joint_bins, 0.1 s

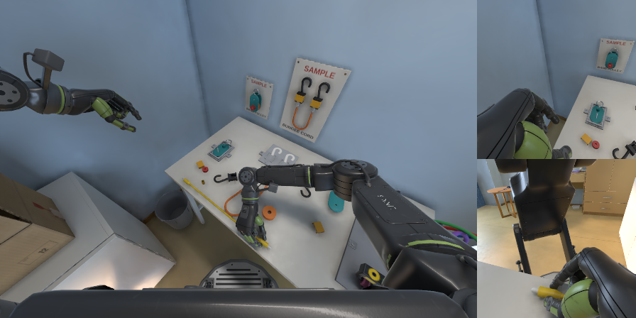R joints 64 17 -103 84 118 -90 -66, 233 -76 798, -44 -47 -76, -79 61 7, 2, tips 17 34 124, 17 58 125, 7 44 67, -9 40 59, -21 40 53. L joints 80 82 -63 113 93 -60 48, 472 301 1111, 6 -51 -86, -100 -9 -1, 22, tips 15 -21 124, 15 -72 125, 7 -43 74, -10 -40 66, -21 -39 59. Torso joints 428. Base. Head 0 50. Camera 100 2 1393, 64 0 -77, 0 -100 0

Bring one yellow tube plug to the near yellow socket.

131 129 130 132 130 127 132 0 127 123 130 127 133 131 128 128 128 128 128 128 128 128 128 128 128 128 128 128 128 128 57 128 128 128 128 128 128 128 128 128 128 128 128 128 128 128 128 128 128 128 128 128
